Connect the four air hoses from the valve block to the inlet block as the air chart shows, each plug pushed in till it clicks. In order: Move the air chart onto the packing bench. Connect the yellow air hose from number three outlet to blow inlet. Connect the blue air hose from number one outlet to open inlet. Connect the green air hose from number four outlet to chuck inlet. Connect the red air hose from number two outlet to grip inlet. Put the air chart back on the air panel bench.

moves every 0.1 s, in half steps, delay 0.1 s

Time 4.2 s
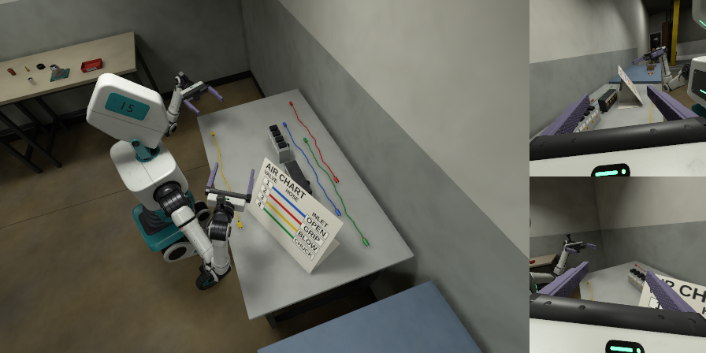C554 R454692402509507599597524490128e431760328 L415697502567507426426500433128e329754538

hold
R500496500 L500496500
R500486500e500486500 L500486500e500486500
R500472500e499472502 L500472500e498470499
R500460500e500460500 L500460500e500460500
R500450500e504452495 L500452500e503454503
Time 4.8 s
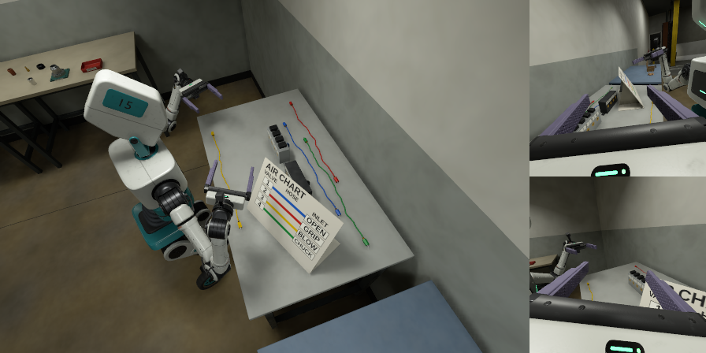C554 R454686402509507599597524490128e431754327 L415690502567507426426500433128e329748538

R500452500e506452496 L500452500e503454503
R500458500e503458499 L500458500e502458501
R500462500e499462502 L500462500e500462500
R500462500e497462501 L500462500e500462500
R500462500e497464501 L500462500e498462499
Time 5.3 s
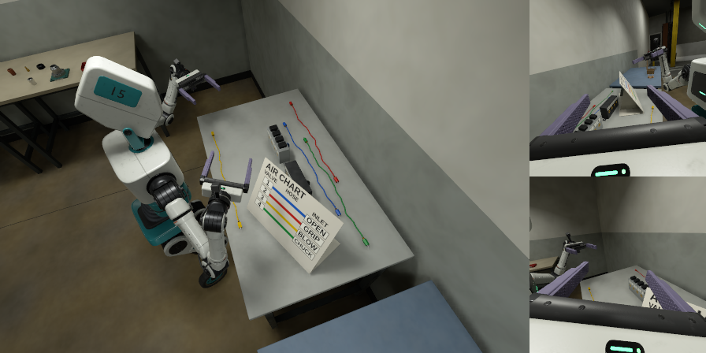C554 R454673402509507599597524490128e432741327 L415678502567507426426500433128e330736538

R500462500e499462502 L500460500e500460500
R500462500e500462500 L500460500e500460500
R500462500e500462500 L500462500e500462500
R500462500e500462500 L500464500e500462500
R500468500e497468503 L500468500e499466497
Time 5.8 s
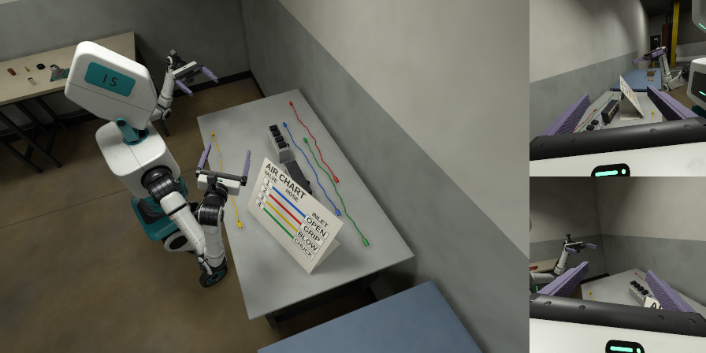C554 R454662402509507599597524490128e432730327 L415667502567507426426500433128e330725538

R500478500e492478505 L500478500e495474496
hold
hold
hold
hold
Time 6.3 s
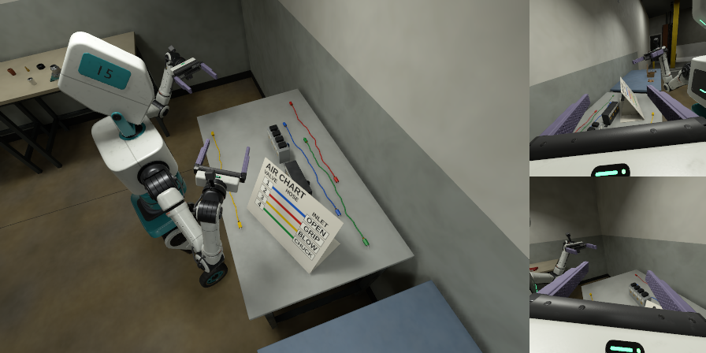C554 R454660402509507599597524490128e431728328 L415665502567507426426500433128e329722538

hold
B500500498
B501500489
B504500473
R501500498 L503500499 B506500456
B508500444
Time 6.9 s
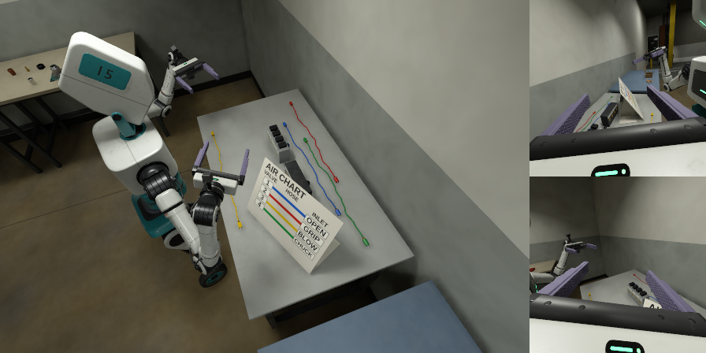C554 R454659397514507599596524484128e425728322 L421665499563507422422500437128e340721540

R501500498 B509499438
L500498498 B509499438
B507500444
B506500454
B504500469
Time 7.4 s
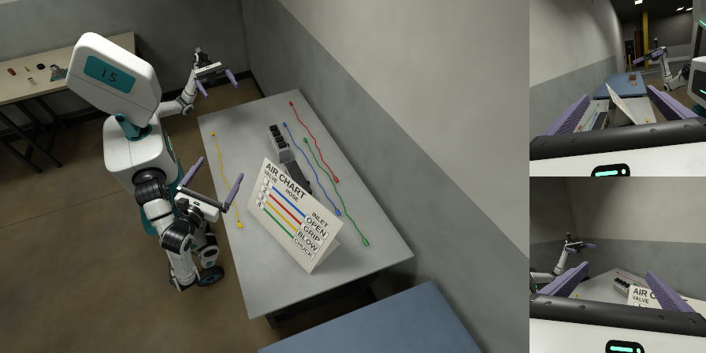C554 R450660375536507593590524463128e406728309 L442665481543507410410500456128e371721540

L500500502 B502500487
R500500502 L498500504
hold
hold
hold
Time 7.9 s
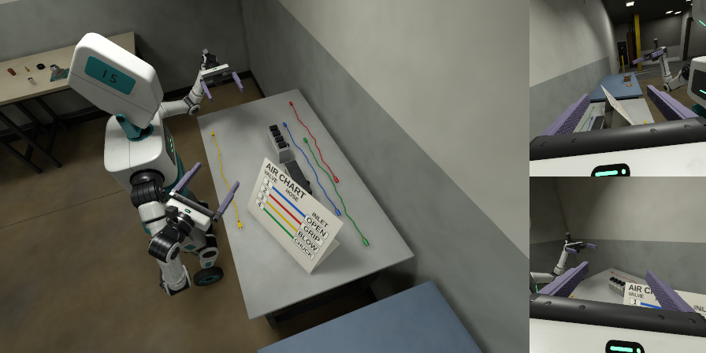C554 R449660372540507591588524460128e404728308 L444664479540507409408500460128e374721540

R521512515502506504493 L500508508500492508493
R543524530506510510483 L499518518501482516483
R555532540507514514500 L499522524503476520500
R561536542507516514474 L501524528503472522474
R563536542509516514500 L499526528501472524500
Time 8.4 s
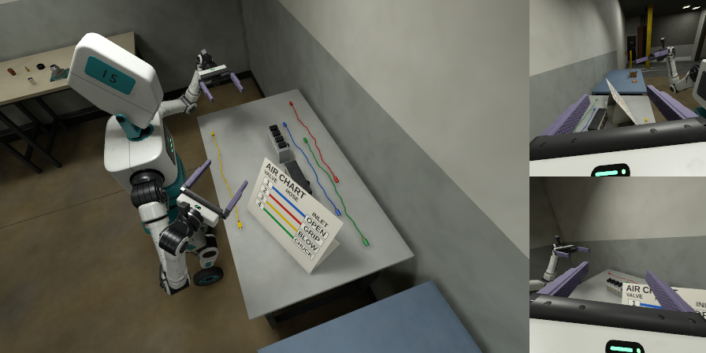C554 R459665378547507588582533454125e401731309 L444668482552514416416490447113e364720545

R564536544509516516479 L497526528501474524490
R564538544509518516500 L499526528503474524500
R563538542507518516491 L499526528503472524490
R563538542507518516500 L497528528501472524500
R563538542509518514490 L497526530501472522491
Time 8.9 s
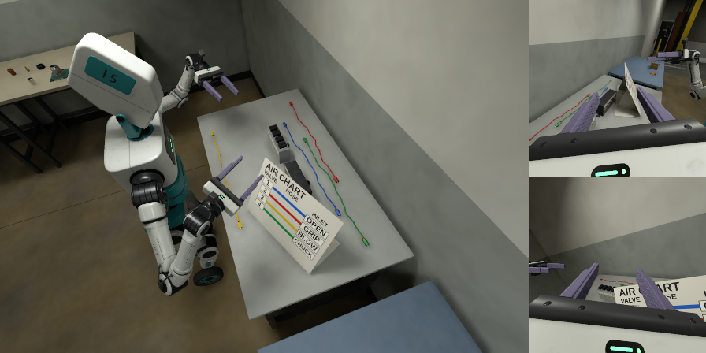C554 R477676391559508581568548445084e401728307 L444676490568530432438473426083e352713551

R563536540507518514500 L497526530503472522500
R561534536505518516490 L495526528501472524490
R557532532501518516500 L495526528501472522500e482472511
R551530526498518514496 L497526528501472520496
R547530520494518514500 L497524526499470520500
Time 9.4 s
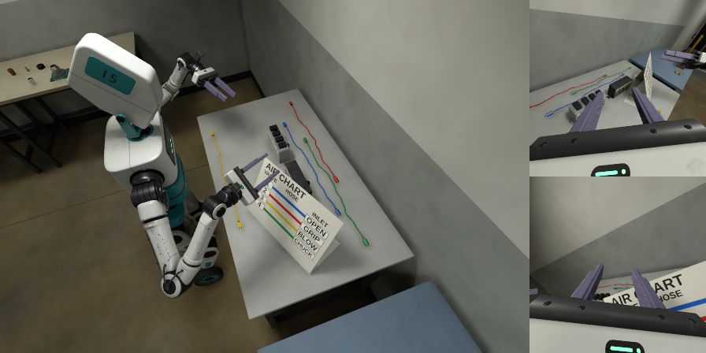C554 R493685401569515571551559438060e411719305 L443683498575546453467464413060e345705555

R544526514491520516500 L495522524497468520500
R540522505487520516500 L495522524497468518500
R536520499484520513500 L497522524497468516500
R530516493480520513500 L497520522498468514500
R524514489475518515500 L495518520498468514500
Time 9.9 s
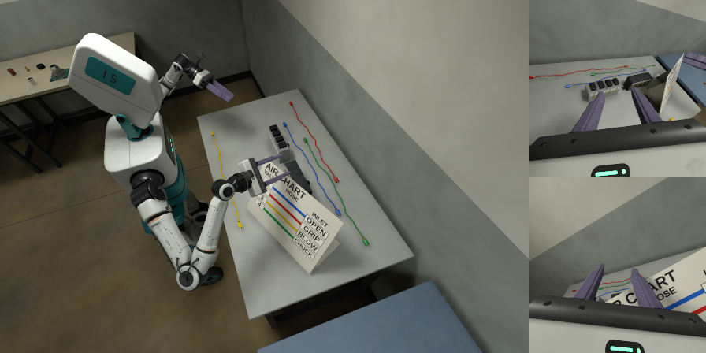C554 R504692404578532554530557423060e427712312 L442690505577558476502459409060e344698557

R523512485473518515500 L495518520498466514500
R521510483473518515500 L495518520498466512500
R519510483473518515500 L495518520496466512500
R517510481473518515500 L495518518496466512500
R517508481471518515500 L495518518498466512500
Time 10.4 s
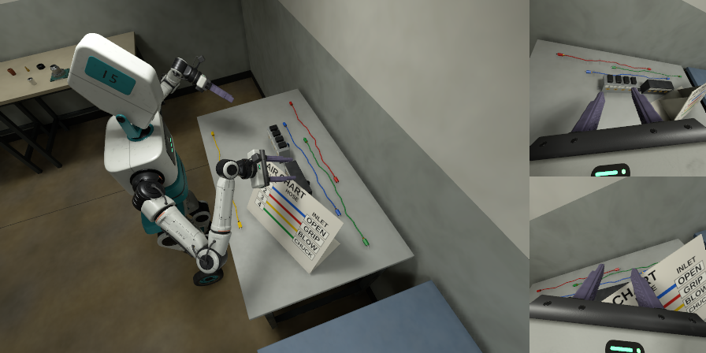C554 R510695399579554529508538408060e443705325 L440695511574567499536458417060e354696556

R517508483471518515500e540460545 L493520518498466514500e540484497
R517508483473518515500e533446533 L493520518496466514500e528470499
R515506481474520513500e529440529 L491518520496466512500e522462497
R515506481474520513500e525446533 L487522518498466512500e520464501
R517506483476518513500e523452537 L483526517498466514500e518466499
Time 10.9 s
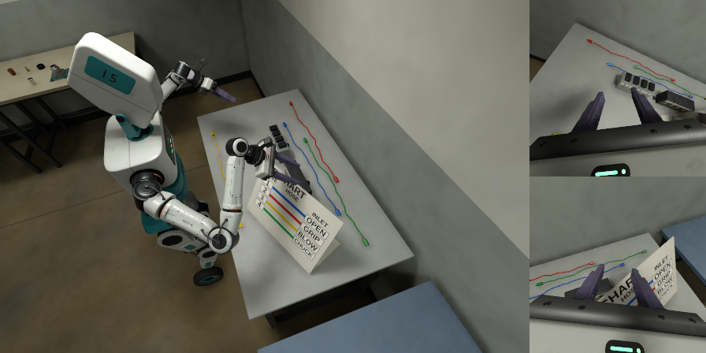C554 R515697394573569498487511402060e452691335 L438700516562576519566462435060e362688556

R515506485476518513500e521456539 L477532517498466514500e512466496
R512504486476520511500e517454539 L471536517500466512500e508468500
R512502488478520509500e513440536 L463542517500466512500e504474500
R512502488480522509500e509430536 L459546517500466514500e502478498
R510502488480522507500e505434538 L453552514501468516500e500476502
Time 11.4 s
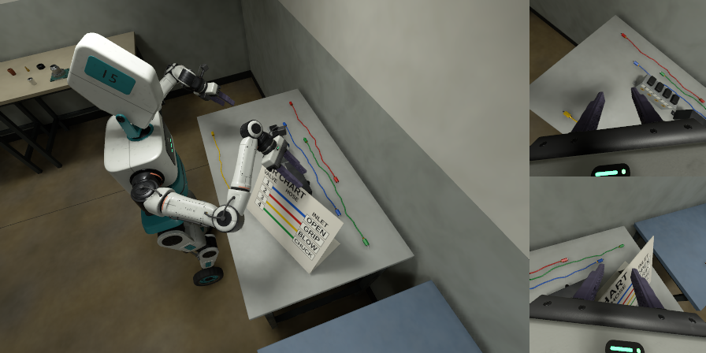C554 R519699390561573468468486406060e457676346 L431710521543583536588471462060e364680555

R510500490480522507500e503442542 L447556514502468514500e498482498
R510500492482522505500e502448552 L441562514502466514500e496484502
R510500494482522505500e500458556 L437566514503466516500e498482500
R510500494482522505500e500464562 L435568514503468516500e498480496
R510500494482524503500e498472566 L434568512503468516500e498482498
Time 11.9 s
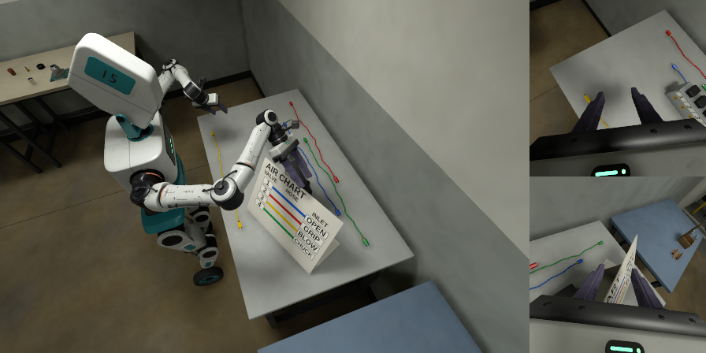C554 R522699387546567442450466420060e457662361 L415727525517586549599485492060e363675555

R508498496482522503500e495482572 L434568512504466514500e506484498
R508498496484522503500e493490574 L436566510504466514500e508486496
R508498496486520504500e493500572 L440560508502470514500e508486496
R506498498486516502500e494508566 L448550506502476512500e506496498
R504500500492510500500 L470528505502486508500
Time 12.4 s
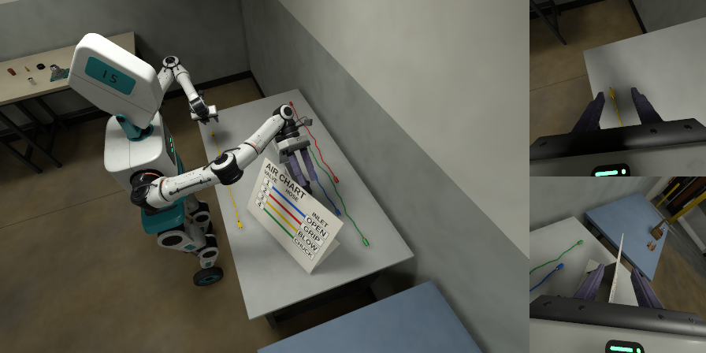C554 R524698386529558424436453439060e455661382 L397745528490584553598498522060e365672554

R502500500498502500500
hold
hold
R492522494500500498495e503494484
R484546487500500498490e503490472
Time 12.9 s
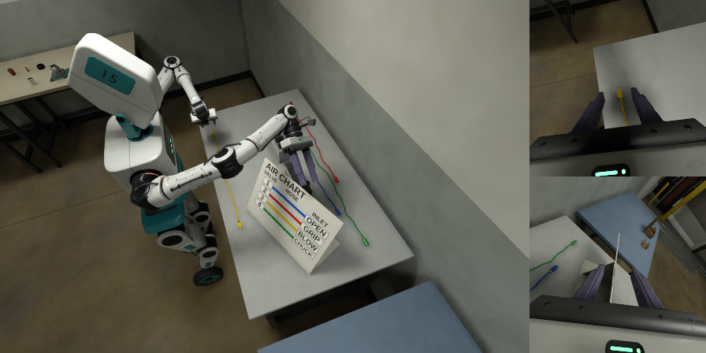C554 R524699385527556422434451442060e455661382 L395748528486584553597500526060e365672554

R483556483
R483556483500500502484
R483556485
R482550487502500500500
R488530492
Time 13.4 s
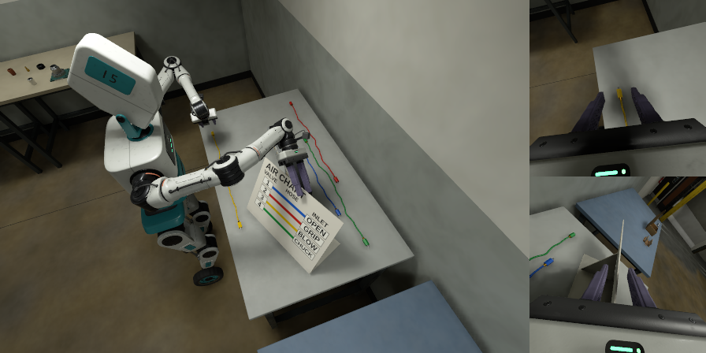C554 R519714381528556422435451442044e457663373 L395748528486584553597500526060e365672554

hold
hold
R500500502500500500460
R500500500500500500460
R500500500500500500460
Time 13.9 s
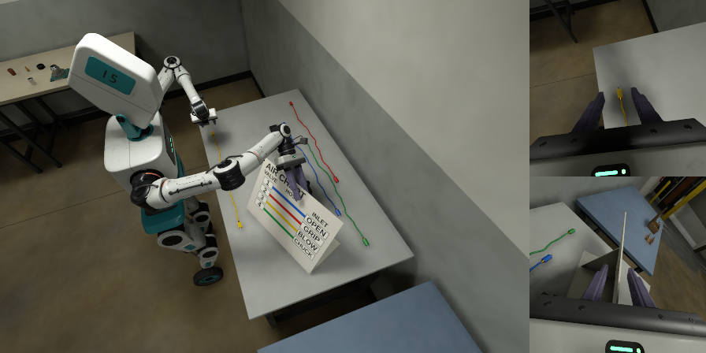C554 R518717380528556422434452442044e457664373 L395748528486584553597500526060e365672554

hold
R500500500500500500467
hold
hold
hold
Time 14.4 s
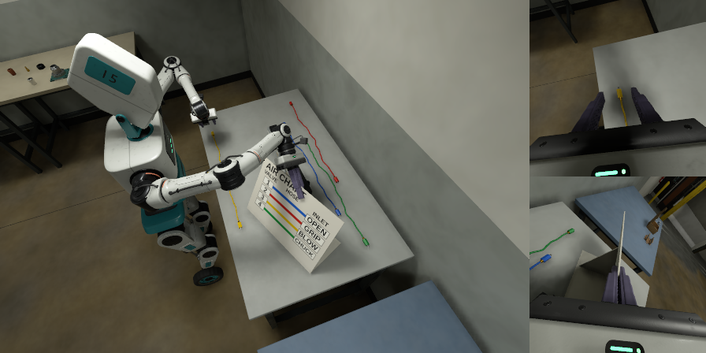C554 R518716380527556422435451442003e457664373 L395748528486584553597500526060e365672554

hold
hold
R494480492e492470488
R491458480502498498500e489452476
R498456450500496500500
R509472424500492502500
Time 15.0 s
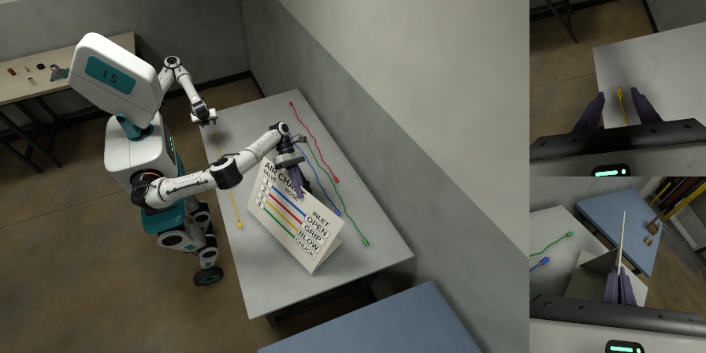C554 R517710375530556423436452440003e455657367 L395748529486584553597500526060e365672554

R519482411500488502500
R523486405498490502500
R523490405498492502500
R523494405500492502500
R525498405500492500500
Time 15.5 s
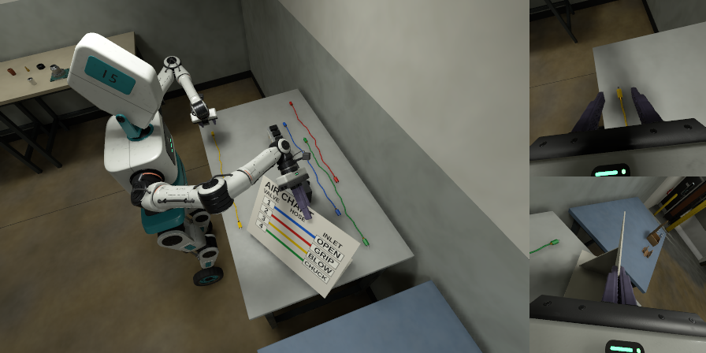C554 R524707349537556426443452434003e450654343 L395748528486584553597500526060e365672554

R525500403500494500500
R525502405500496502500
R527502405498496502500e478528443
R527502407498496500500e476540441
R525504405500496500500
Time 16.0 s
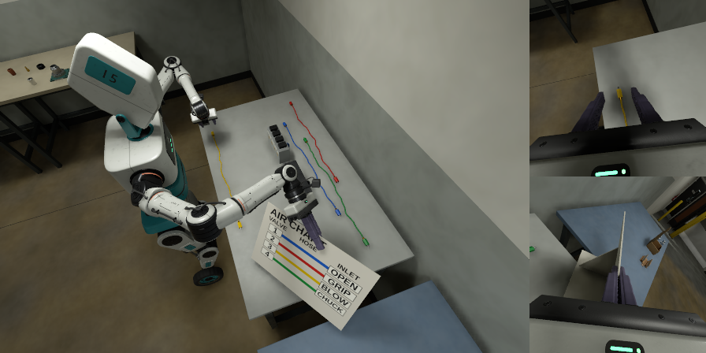C554 R532708322542556429446452431003e444661325 L395748528486584553597500526060e365672554

R525502405500494500500
R525502407498494500500
R525502407498496500500
R525502405500496502500e483524475
R527502405500494500500e487522480
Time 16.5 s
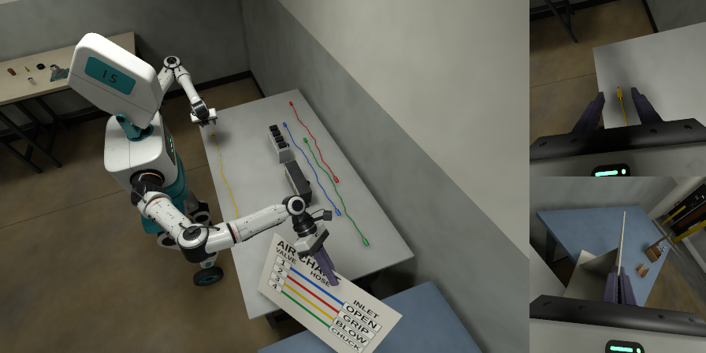C554 R539709295545557431450452428003e438667315 L395748528486584553597500526060e365672554

R525504409498494500500
R521508427498496500500
R516516451500498500500
R509526476
R502532496
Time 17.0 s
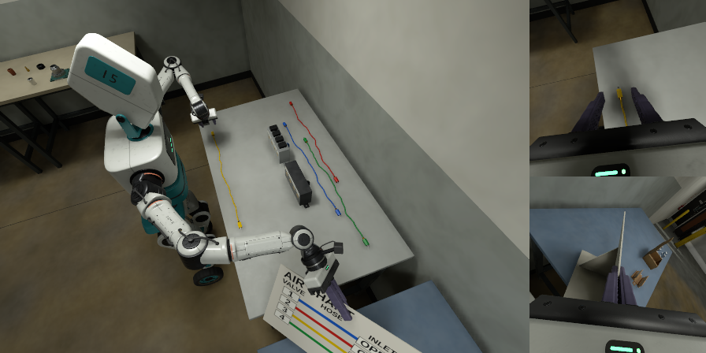C554 R544714276548556432452452426003e437671314 L395748528486584553597500526060e365672554

R500520502
hold
hold
hold
R500504500502498498540
R500504500502498498540
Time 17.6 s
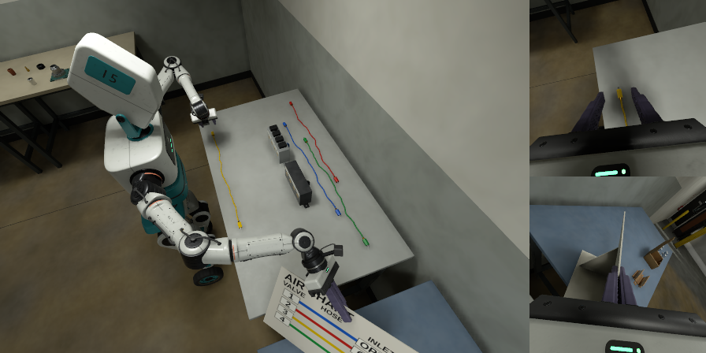C554 R544716277548556432453451427003e437672314 L395748529486584553597500526060e365672554

R500504500502500500540 L500500498
R502504500502500500540
R502502500502500498531
hold
hold
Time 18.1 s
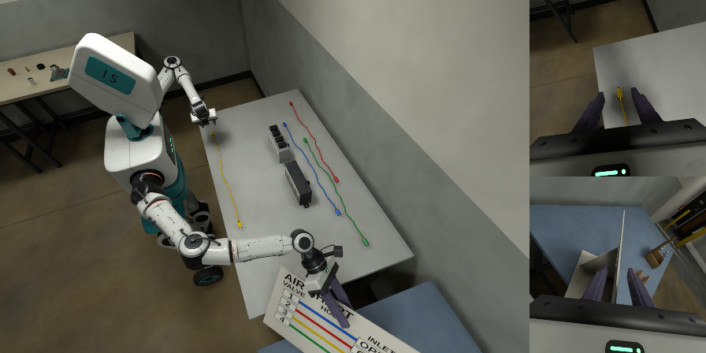C554 R544717277548556432453452426048e437672314 L395748528486584553597500526060e365672554

hold
R502484506
R507458516
R511436528
R513422534
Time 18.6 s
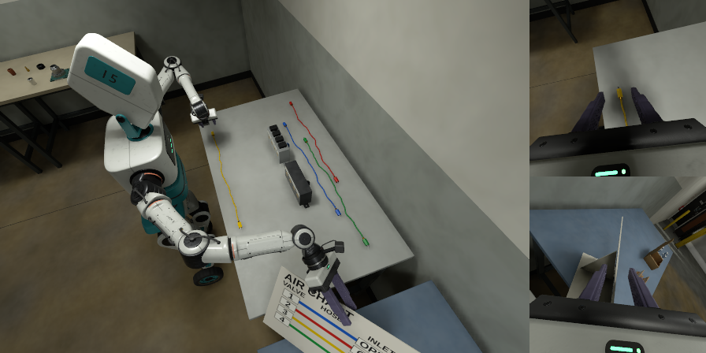C554 R545709280548556433453452426048e439669315 L395748528486584553597500526060e365672554

R507424534
R497440536
R493462528e498478506
R496482512
hold
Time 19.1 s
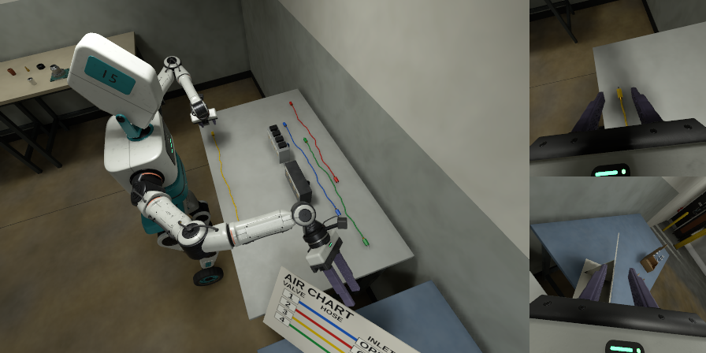C554 R545695288548556433453452426048e440663318 L395748528486584553597500526060e365672554

hold
hold
hold
R479512525504502500500 L500502502498500500497
R456524550508506498500 L500506502498500502500
R442530566510510496500 L500506502498500504500
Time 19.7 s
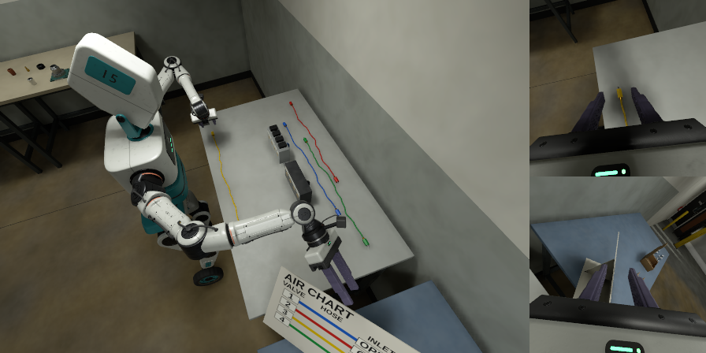C554 R542697292547558433452454426048e437664316 L395748528486584552597501526060e365673554

R435536574512510498500 L500508502498500504500
R433538576512510498500 L500508502496500504500
R431538576514512498500 L500508504498502504492
R429538576514512498500e494502494 L500508504
R429542574514510500500e496500496 L500508502498500502500
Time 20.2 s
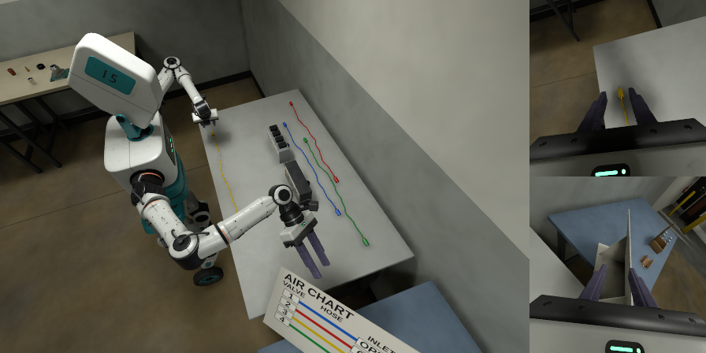C554 R524706312543563436443464426048e434666311 L395750529483585550597505525049e365674555

R427544569514510500500e498502498 L500508502
R425544569514512498500 L498508504502500500500
R426544567512510498500 L498508504
R424548563512510500500 L500508504502502498500
R422550561512510500500 L500508504502502496500
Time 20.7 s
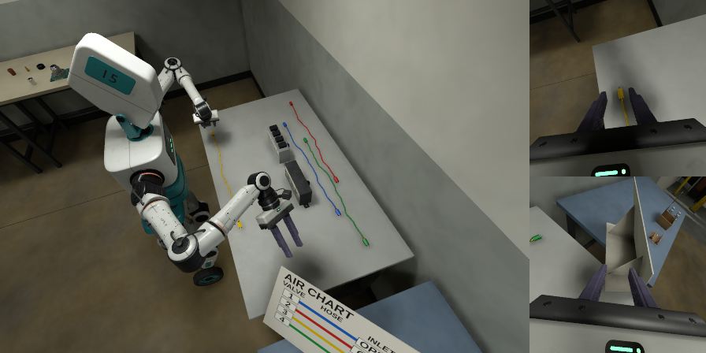C554 R504718331540569440436474428048e434668311 L395752530482584551597505525049e364675555

R424548561512508498500 L498508504504500496500
R424548563514508498500 L498510504504500496500
R424550563514510500500e519502519 L500510502
R424552561512510500500e525496527 L500510504502500498500
R426554561512508500500 L500510504502500498500
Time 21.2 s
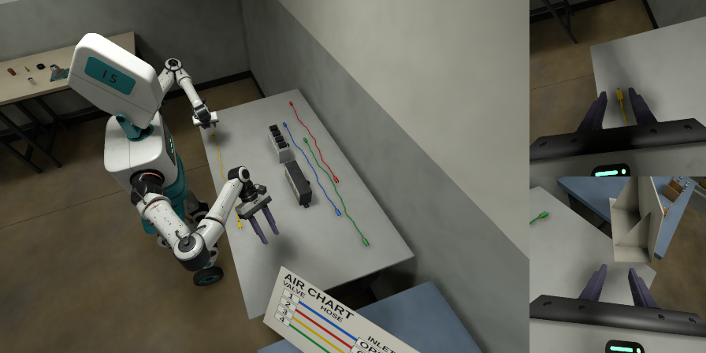C554 R483731348537575445430484431048e438669315 L394755531485583553597502524049e365676555

R428556563512508500500 L498510502502500498500
R430556564512510498500 L498510502
R430558564512510498500 L500510504502502500500
R432558564514508500500 L500510504
R434558562514508500500e538524565 L500512504
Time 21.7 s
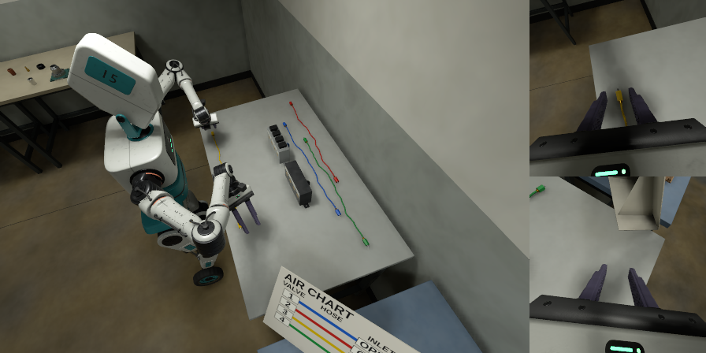C554 R463747366534580451424493435048e449674328 L394758532486582555597500524049e365678555

R434558560512508498500e539524573 L500512504
R440554556510508498500 L500510504
R452546548510506500500 L498508502
R473526527
hold
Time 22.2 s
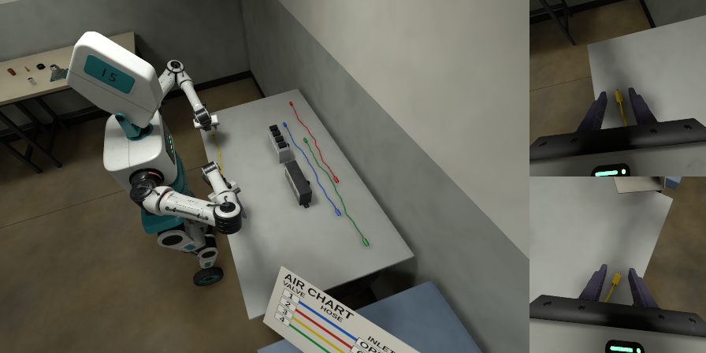C554 R447761380532584456420500440048e457682345 L394761533486582555597500524049e365678555

hold
R500500500
R500502500500502500495e498514498 L502504500502498500491
R500520500500504500500e498534492 L500520502502492500500
R500538500502506500492e494552490 L500538502500488500486
